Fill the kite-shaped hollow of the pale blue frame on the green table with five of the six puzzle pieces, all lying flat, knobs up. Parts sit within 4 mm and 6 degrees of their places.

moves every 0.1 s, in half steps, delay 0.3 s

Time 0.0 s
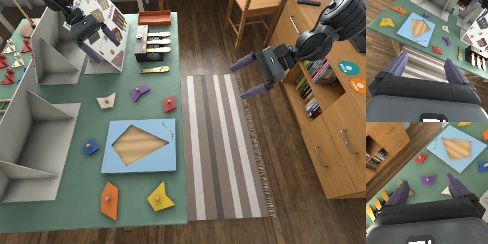C560 R427624397559571462443504418094e356509447 L540619353419558492479484596094e629558424

hold
B500500504
B500500515
B500500529
B500500542
B500500553
B500500562
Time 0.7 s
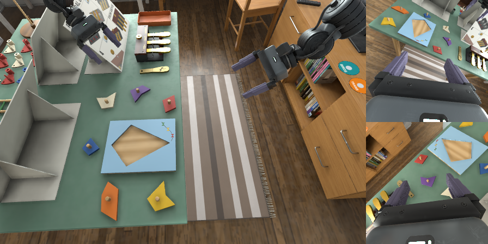C560 R430624393561571465447504415094e357509441 L545619355419558488474483595094e631558429

B500500569
B500500572
B500500571
B500500567
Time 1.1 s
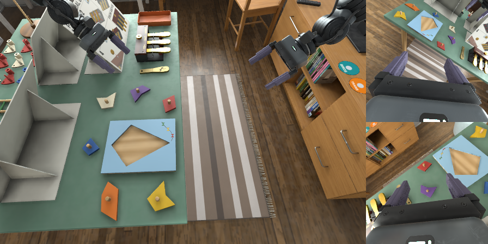C560 R442624383566571475461504408094e361509422 L561619363422558476460484590094e634558446

B500500562
B500500553
B500500541
B500500528
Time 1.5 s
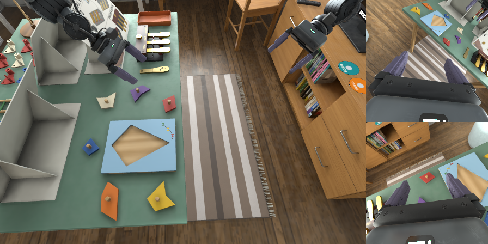C560 R461624372569571489481504402094e374509393 L582619378429558459441484579094e635558476

B500500515
hold
hold
hold
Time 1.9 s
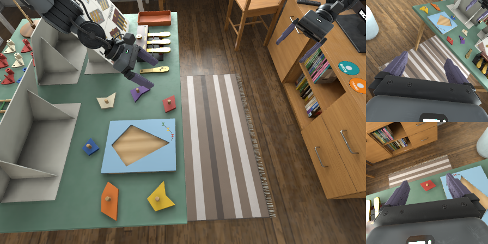C560 R472624368570571498493504400094e386509376 L592619388434558451432484572094e633558494

hold
R500502500500502500460
R501508502501506502460
R505514504499514503460
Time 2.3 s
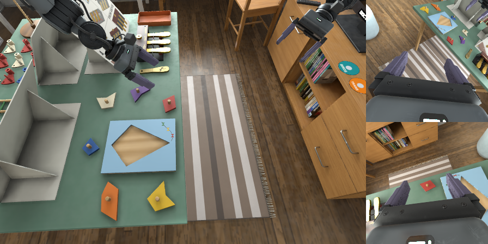C560 R472624368570571498493504400094e386509376 L592619388434558452433483572094e633558494

R507522508499522505500
R506530510500528507500
R508536509502532508460
R509538511502534508460
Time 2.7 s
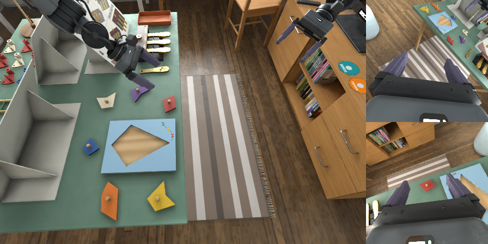C560 R473627369569572492485503401093e385511376 L592619388434558452433483572094e633558494

R509538511501536509500
R507538512502536508500
R507540512503536510500
R506540510503536510500
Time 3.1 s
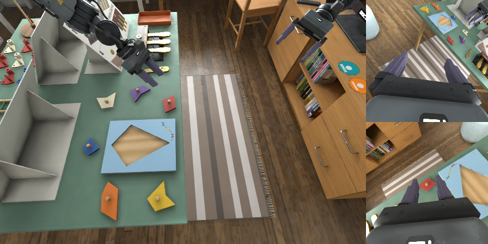C560 R474634371560576477461503408037e385521376 L592619388434558452433483572094e633558494

R507540512504536507500
R507540512504536507500
R507540512504534507500
R505540513507534508500
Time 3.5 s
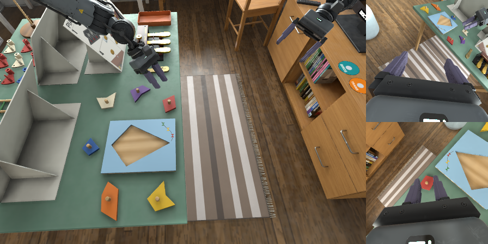C560 R476644374545581463434502425033e387541379 L592619388434558452433484572094e633558494

R505540513507536508500
R507542512506536506500
R509540511506532506500
R507538508505528504500
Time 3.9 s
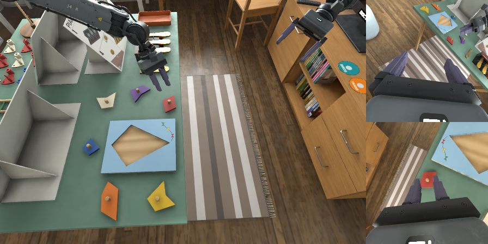C560 R477652376532585457419501442033e390553383 L592619388434558452433483572094e633558494

R505532504504522502500
R504526502504516502500
R503514501
R502504499500502500500
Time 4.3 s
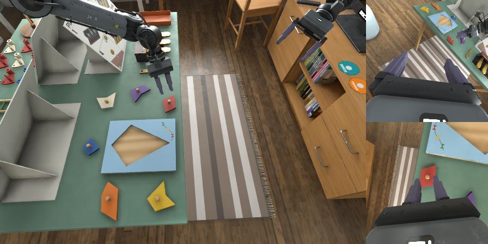C560 R479662379518587455407501464033e396569391 L592619388434558452433484572094e633558494

hold
hold
R502518492
R503536482
R507540477
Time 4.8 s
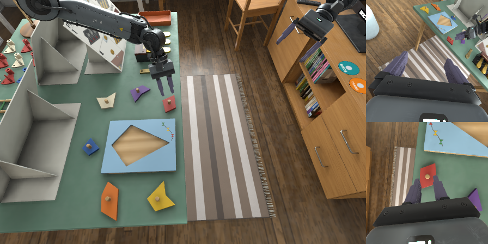C560 R479664379516588455405500468033e398570391 L592619388434558452433483572094e633558494

R507536480500500500467
R503526486
R502516492
hold
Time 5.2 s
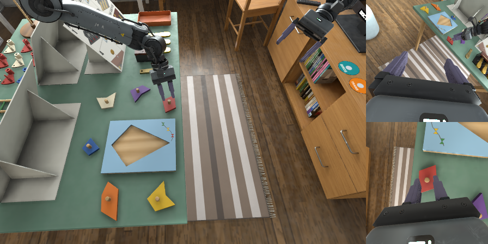C560 R480670376516588455405500468033e399572392 L592619388434558452433483572094e633558494

hold
R500502500
hold
hold
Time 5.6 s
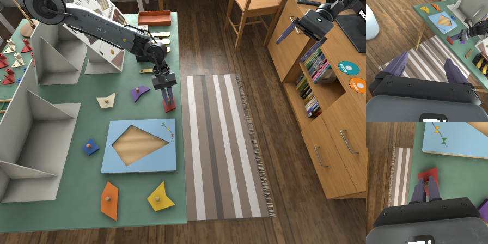C560 R481674373516588455405500468012e401574392 L592619388434558452433483572094e633558494

R500482500
R498462497
R483448480500496500500
R467446464500490500500
R452452447500486500500
R443464436500484500500
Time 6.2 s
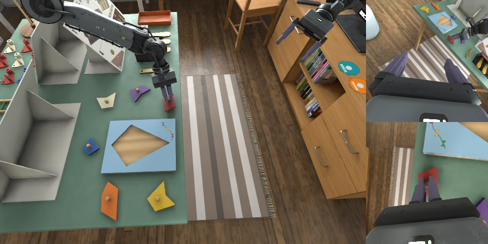C560 R480670373516588455405500468012e399572391 L592619388434558452433483572094e633558494

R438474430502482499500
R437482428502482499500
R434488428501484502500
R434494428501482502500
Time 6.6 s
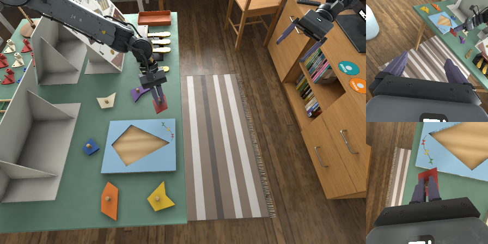C560 R469659360521588457410500457012e389549381 L592619388434558451433483572094e633558494

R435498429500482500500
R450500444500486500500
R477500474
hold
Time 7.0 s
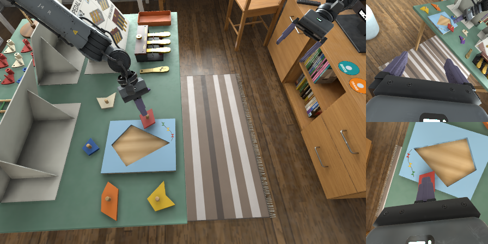C560 R457657346525588460415500447000e387537377 L592619388434558451433483572094e633558494

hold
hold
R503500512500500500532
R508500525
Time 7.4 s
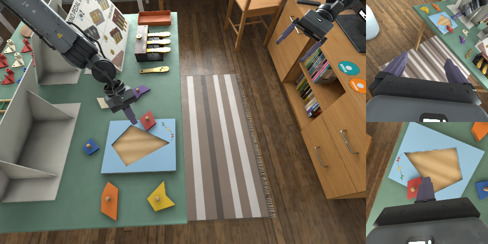C560 R450657339528588462419500441000e387533376 L592619388434558452433483572094e633558494

R514502538499502498500
R515504545
R518508550497502499500
R518510545497502499500
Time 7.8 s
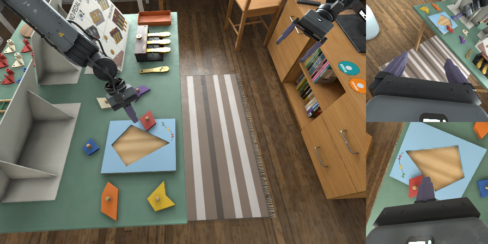C560 R451657343528588462419500441000e386534377 L592619388434558452433483572094e633558494

R517514532
R512516516
hold
R501502502
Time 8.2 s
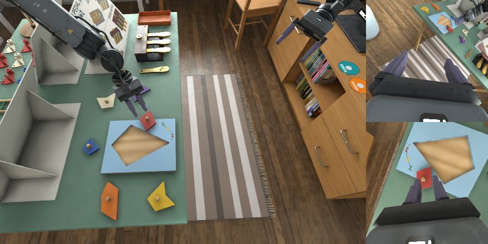C560 R455659353528587460418500443032e386538379 L592619388434558452433483572094e633558494

hold
R500500500
R501504497
R506518490
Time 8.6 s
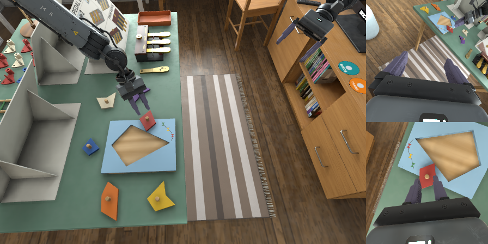C560 R456660354528587460418500443032e387540379 L592619388434558452433483572094e633558494

R513532483500502500500
R515536482
R512534486500500500468
R509526488
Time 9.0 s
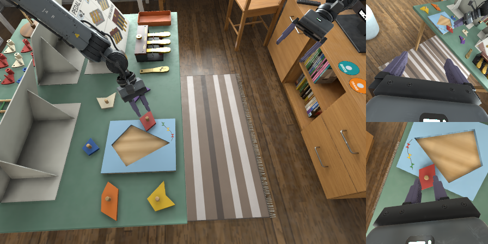C560 R457664352528587460418500443032e388544380 L592619388434558452433483572094e633558494

R507518491
hold
hold
hold
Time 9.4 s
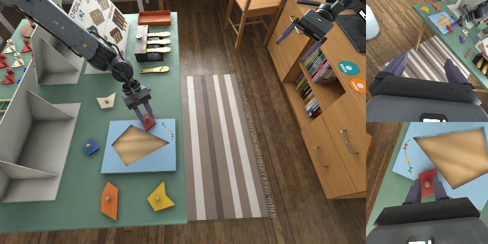C560 R459670349528587460418500443032e390550381 L592619388434558452433483572094e633558494

hold
hold
hold
hold
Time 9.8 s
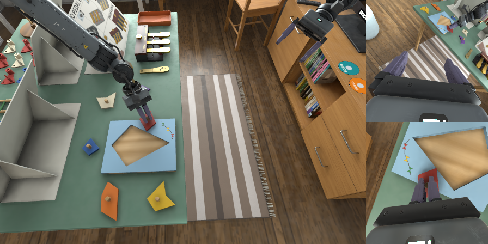C560 R460670349528587460418500443012e390551381 L592619388434558452433483572094e633558494

R499482498
R495462496
R482450481500498500500
R467450464500494500500
R451462445500490500500
R441478435500490500500
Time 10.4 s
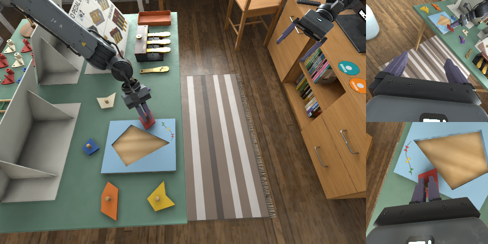C560 R459666349527587459418500443012e389547380 L592619388434558452433483572094e633558494

R435492429500490500500
R438502430500490500500
R444510438500490500500
R452520450500492500500
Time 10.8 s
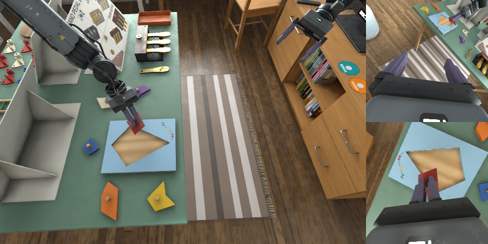C560 R447658336530587461422500438012e387532376 L592619388434558451433483572094e633558494

R470526469
R486524485
R497516495500500500500
hold
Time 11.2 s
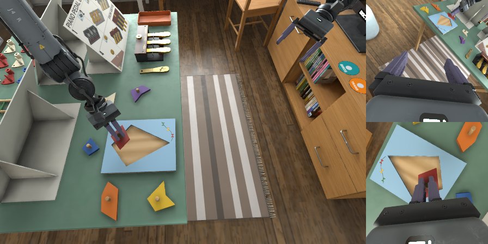C560 R437660324533587464426500433012e387533376 L592619388434558451433483572094e633558494

hold
hold
R501520502
R503538501
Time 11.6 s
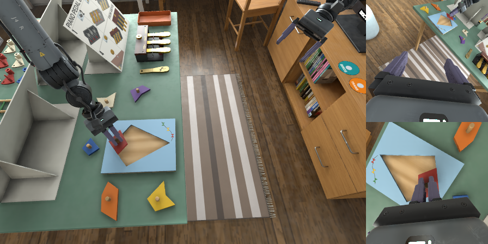C560 R435664322533587464426500433012e388537376 L592619388434558452433483572094e633558494

R504536502
R500524500
R497514499
R497508499
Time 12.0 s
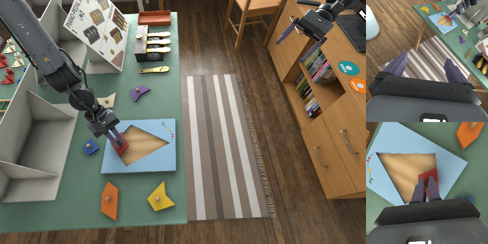C560 R435670322533587464426500433012e389543377 L592619388434558452433483572094e633558494

R498504501
hold
R498500501
hold
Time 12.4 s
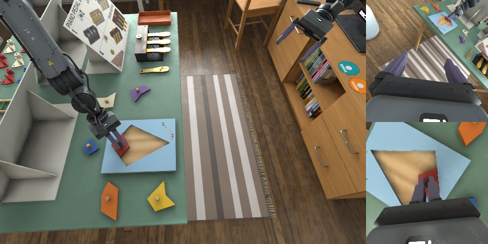C560 R435672322533587464426500433012e390545377 L592619388434558452433483572094e633558494

hold
R500500500500500500520
hold
hold
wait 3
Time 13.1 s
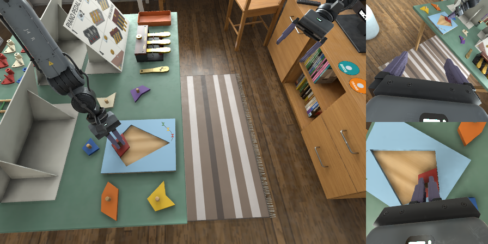C560 R435672322533587464426500433013e390545377 L592619388434558452433483572094e633558494

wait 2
R500482500
R501462497
R510450482
R526446466500502500500
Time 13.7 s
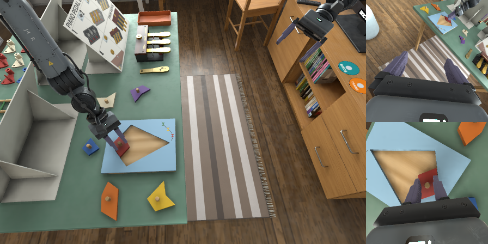C560 R435672322533587464426500433032e390545377 L592619388434558452433483572094e633558494

R544456446499504498500
R552470432
R558482426499502498500
R560490425497502499500
